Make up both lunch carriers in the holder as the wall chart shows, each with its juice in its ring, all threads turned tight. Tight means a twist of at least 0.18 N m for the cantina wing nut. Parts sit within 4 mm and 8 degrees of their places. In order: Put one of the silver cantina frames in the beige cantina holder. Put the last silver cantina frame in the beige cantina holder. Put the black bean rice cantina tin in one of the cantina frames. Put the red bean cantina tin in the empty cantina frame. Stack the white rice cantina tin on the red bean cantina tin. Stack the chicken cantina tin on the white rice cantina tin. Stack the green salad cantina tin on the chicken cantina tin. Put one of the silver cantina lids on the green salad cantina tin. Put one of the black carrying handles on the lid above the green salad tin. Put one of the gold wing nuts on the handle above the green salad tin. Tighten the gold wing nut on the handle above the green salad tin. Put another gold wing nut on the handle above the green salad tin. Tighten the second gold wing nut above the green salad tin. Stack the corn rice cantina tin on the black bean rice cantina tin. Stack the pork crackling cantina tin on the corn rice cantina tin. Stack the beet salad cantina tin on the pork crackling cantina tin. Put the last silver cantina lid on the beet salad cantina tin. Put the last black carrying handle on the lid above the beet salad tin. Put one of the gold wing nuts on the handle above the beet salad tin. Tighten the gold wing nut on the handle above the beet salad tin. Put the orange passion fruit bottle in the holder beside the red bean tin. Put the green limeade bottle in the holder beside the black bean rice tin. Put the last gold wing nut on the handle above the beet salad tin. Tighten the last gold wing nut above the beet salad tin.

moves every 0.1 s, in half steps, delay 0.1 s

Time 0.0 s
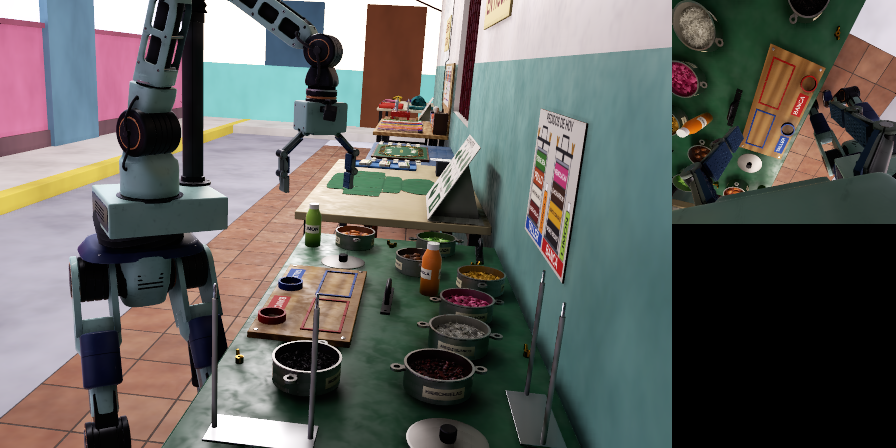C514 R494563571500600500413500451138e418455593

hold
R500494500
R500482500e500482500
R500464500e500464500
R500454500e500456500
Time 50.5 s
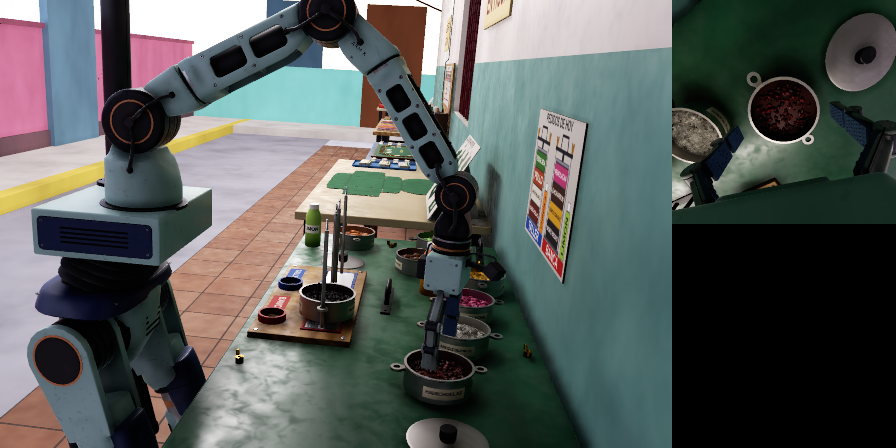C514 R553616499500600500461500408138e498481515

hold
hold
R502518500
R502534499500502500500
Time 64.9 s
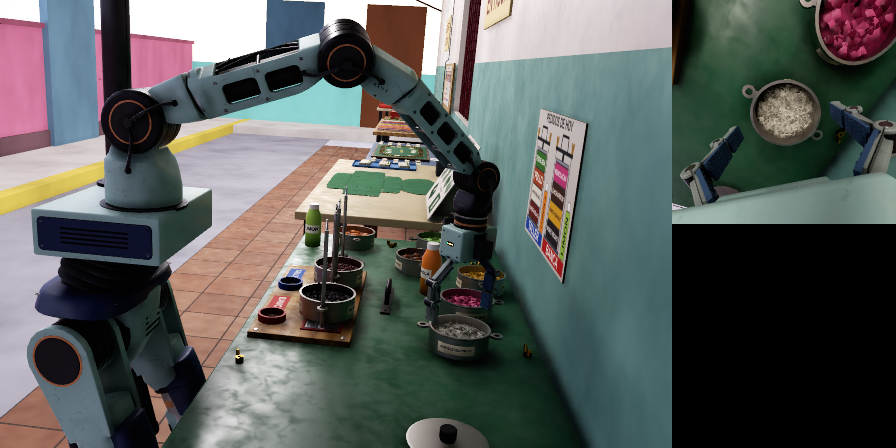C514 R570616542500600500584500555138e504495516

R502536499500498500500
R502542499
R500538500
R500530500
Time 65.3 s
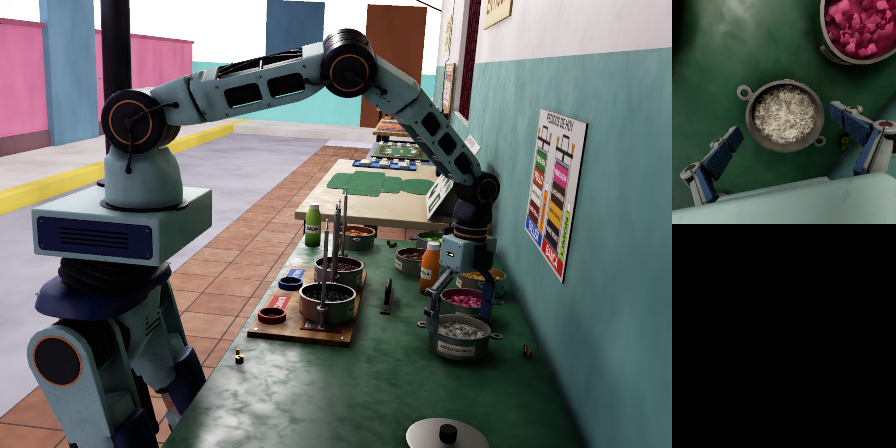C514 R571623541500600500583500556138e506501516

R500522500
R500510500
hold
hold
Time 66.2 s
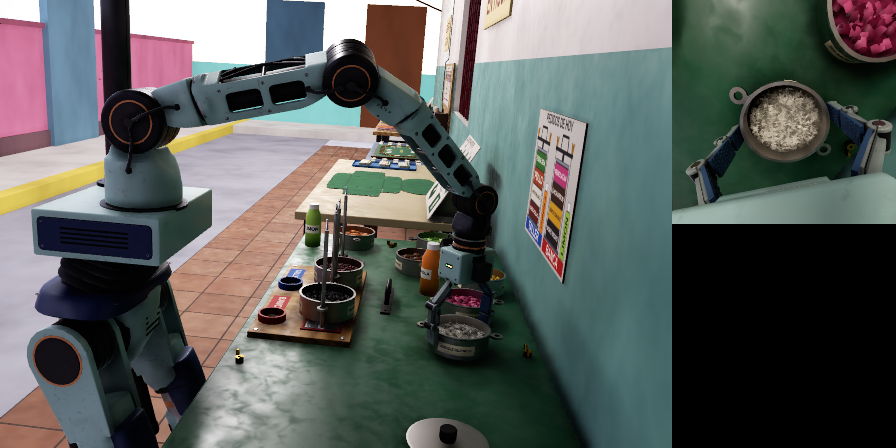C514 R570627541500600500583500556123e507503516

R500502500500500500490
R500502500500500500490
R500502500500500500490
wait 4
R500476500
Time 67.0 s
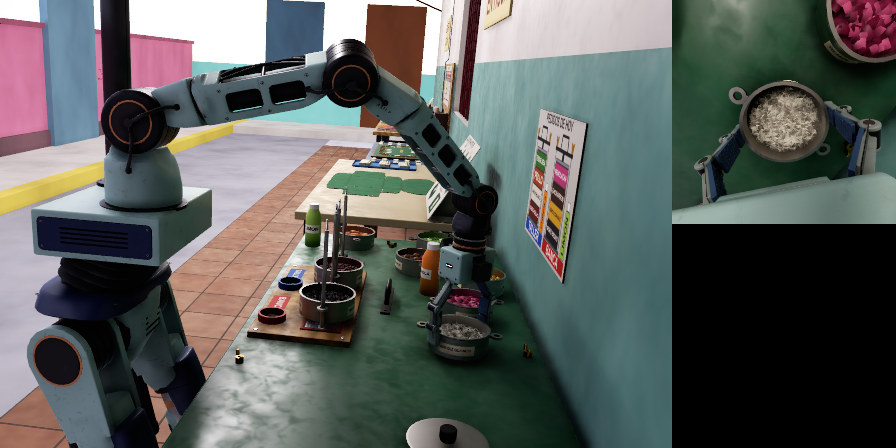C514 R570627541500600500583500556122e507503516

R500450502500502500500
R496426516500506500500
R490418533500514500500
R482424557498524500500
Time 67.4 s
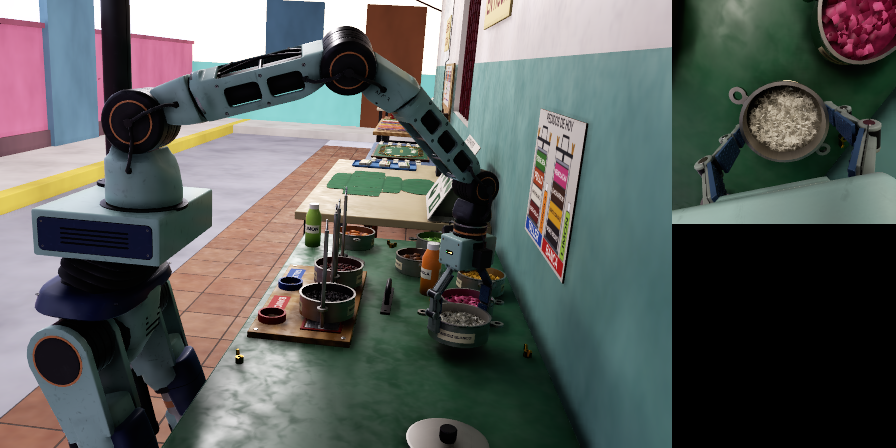C514 R570616544500600501585500553122e503493517

R474432576500530500500
R468438583500532502500
R465438580500534502500
R463438579500536500500
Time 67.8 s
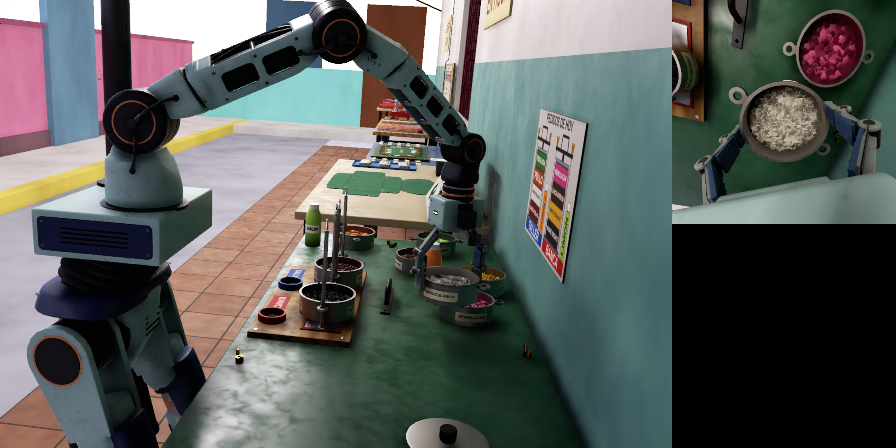C514 R564602560500600500595500532122e498482528

R461438579500536500500
R457438576500534502500
R454438573500534502500
R452436571500534500500
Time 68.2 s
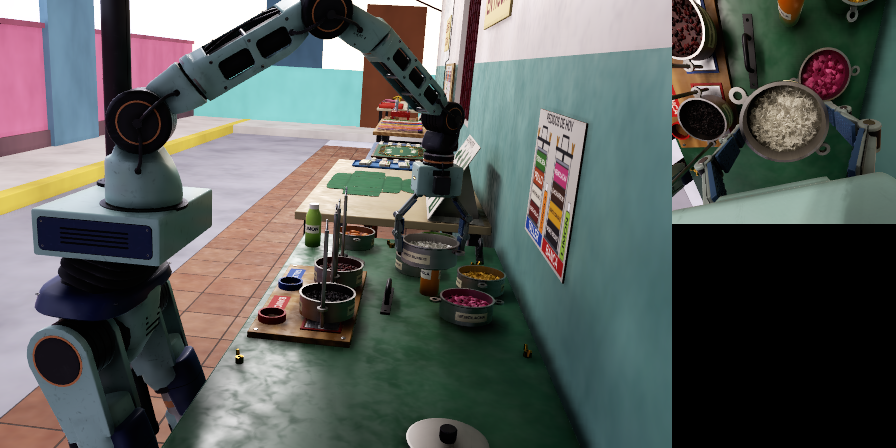C514 R555589577500600500600500505122e490473537

R451434568500534500500
R447432568500534500500
R445432565500534502500
R442436562500536502500
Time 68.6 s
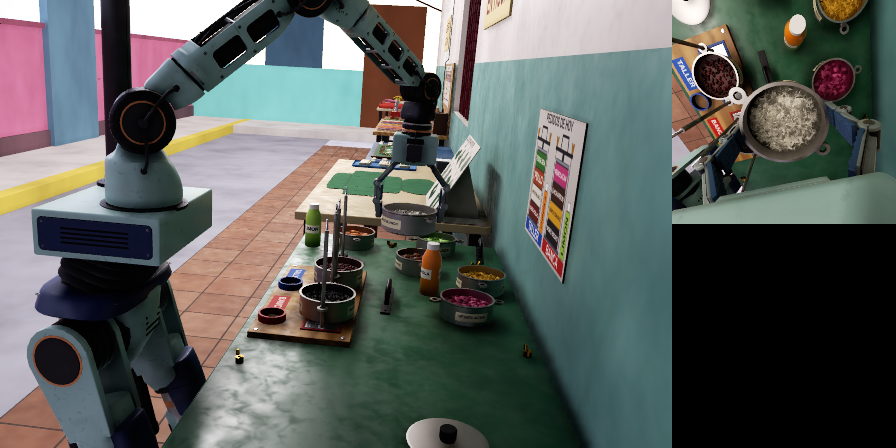C514 R543574592500600500598500478122e480464545

R440442562500536500500
R434450560500536500500
R430460559500536500500
R427474557500536500500
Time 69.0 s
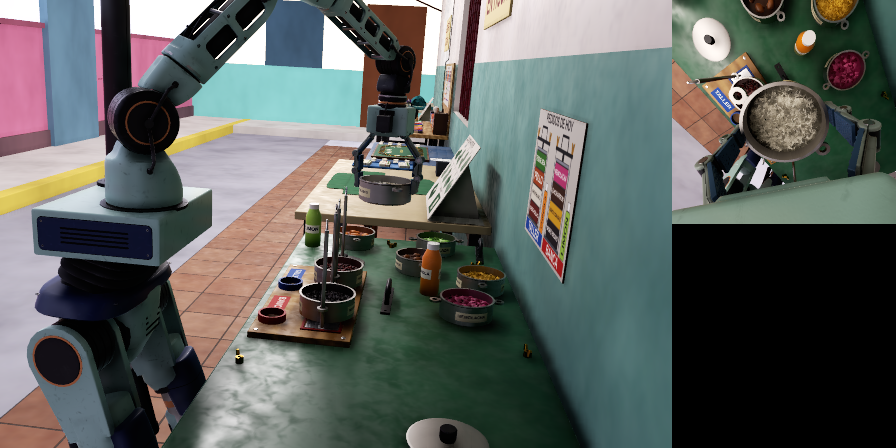C514 R528562607500600500586500449122e470458550

R427486555500534502500
R433496548500530502500
R446500537500526500500
R461502524500518500500
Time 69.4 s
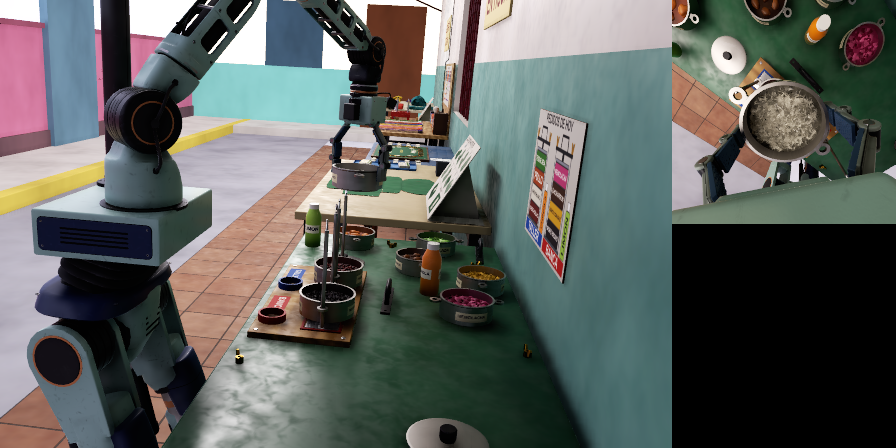C514 R515561617500600500573500432122e463456555

R476500515502510500500
R490500508502504500500
R498498501
hold
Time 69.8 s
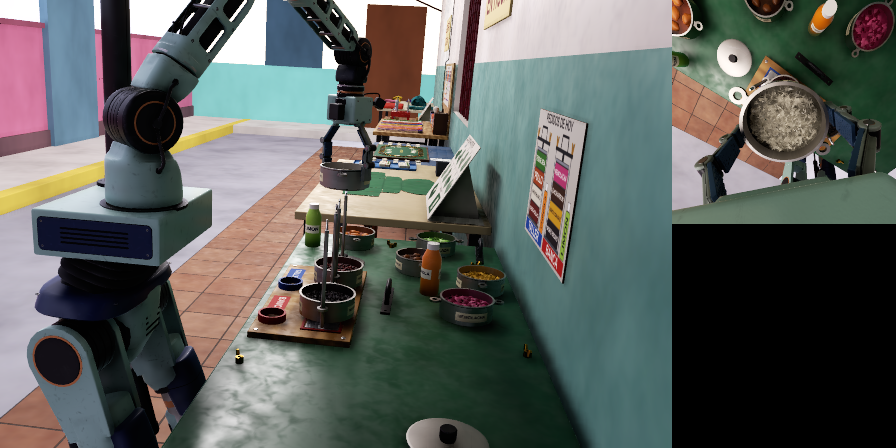C514 R510561620500600500568500427122e462455556

hold
hold
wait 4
R499510498
R499526498
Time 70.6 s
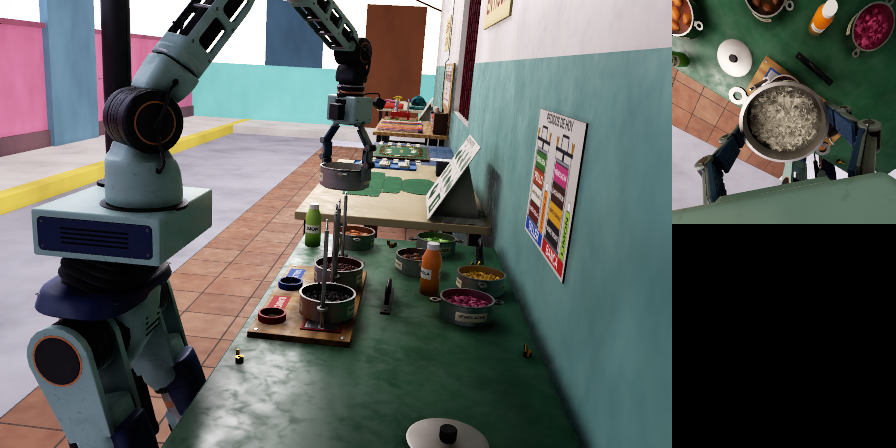C514 R510563619500600500568500427122e462456556

R500544498
R500552500
R498548500
R498542500
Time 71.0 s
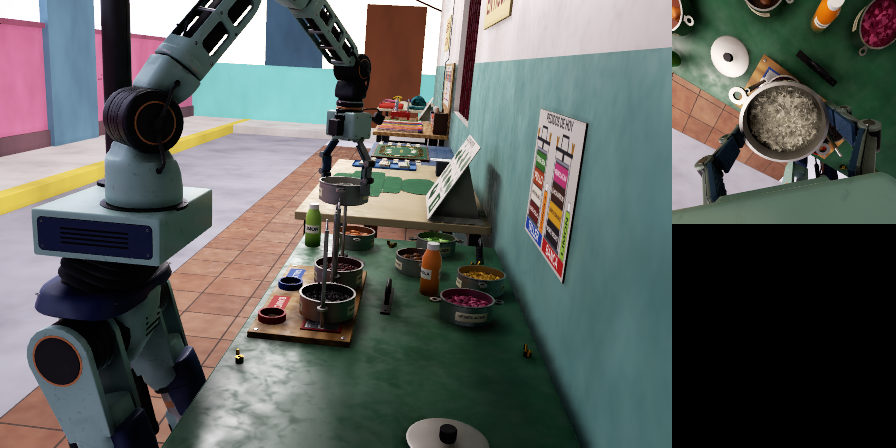C514 R510573619500600500568500427122e465459559

R500532500500500500500
R500524500
R500512500
hold
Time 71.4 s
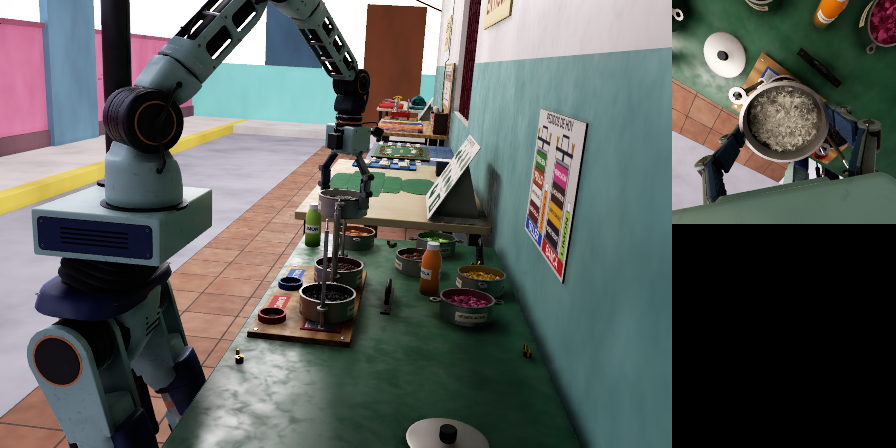C514 R510579620500600500568500427122e467461560

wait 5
R498498500
hold
R498504500
R500508500
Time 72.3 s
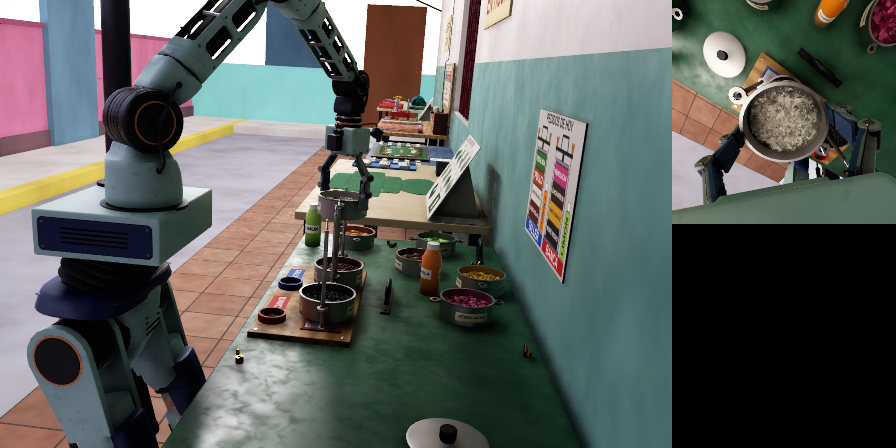C514 R510580619500600500568500427122e467461561

R500512498
R499510498
R498506500
R500500500
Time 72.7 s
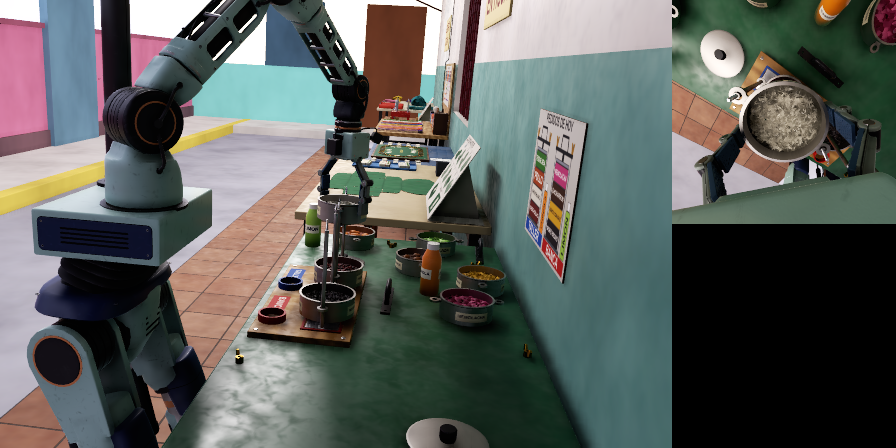C514 R510582619500600500568500427122e467462561

hold
hold
hold
R500520500
R498546500
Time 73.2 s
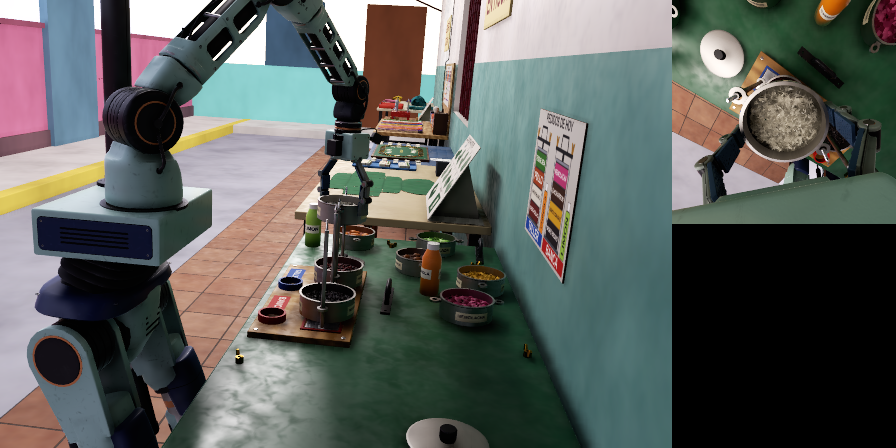C514 R510584619500600500568500427122e468463562

R498564500
R500568502
R500572500
R500572500
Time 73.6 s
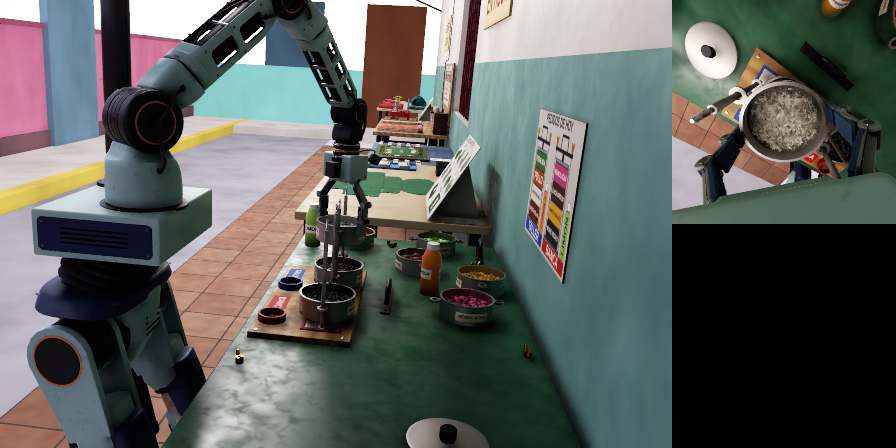C514 R510599620500600500568500427122e472471567

R498560500
R498544500
R498528500
R500518500
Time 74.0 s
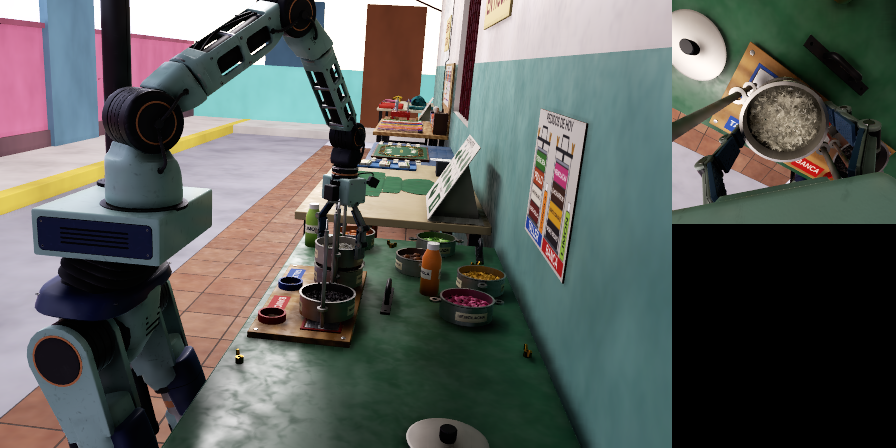C514 R510610620500600500568500427122e475477570

R500508500
hold
hold
R500502500500500500515
hold
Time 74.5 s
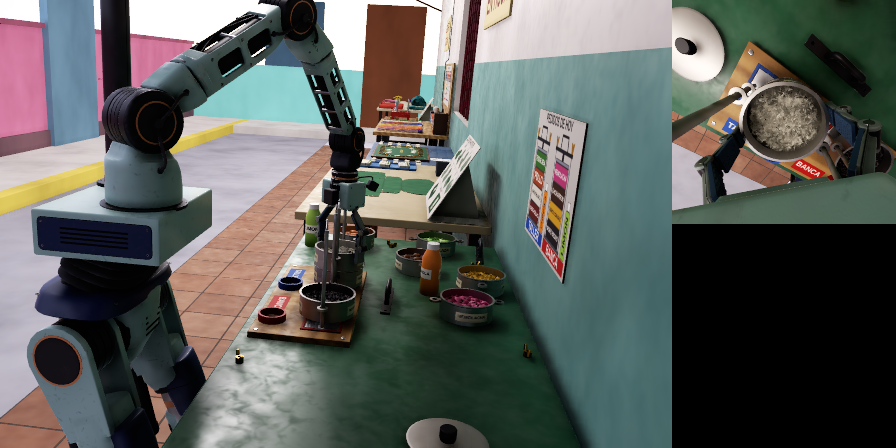C514 R510611620500600500568500427123e475477571

hold
hold
hold
hold
R498480500
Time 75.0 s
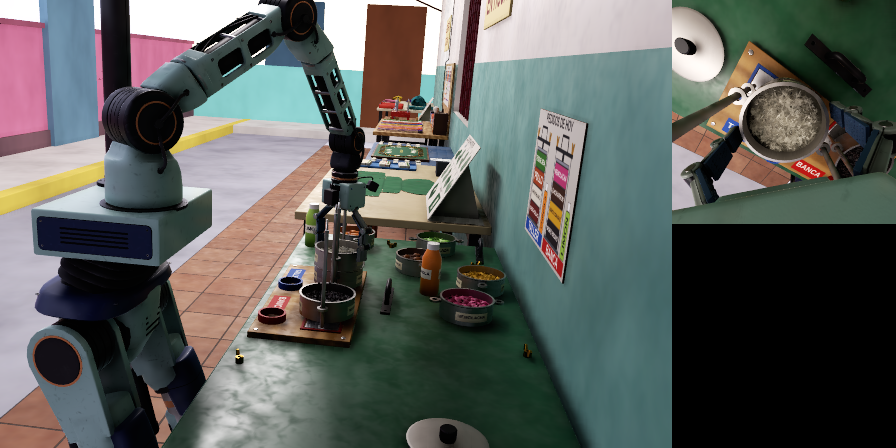C514 R510612620500600500568500427137e475478571

R500458500
R500438500
R500432500
R500436500
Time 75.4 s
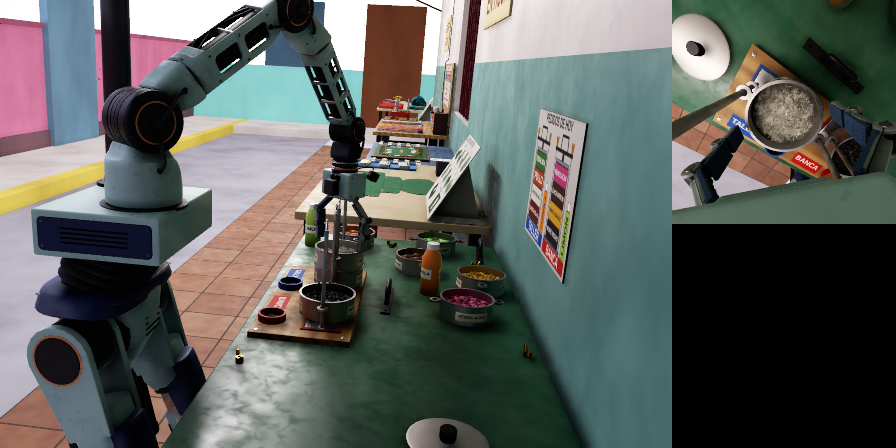C514 R510600620500600501568500427137e472470567

R500446500
R502460500
R502476500
R500488500
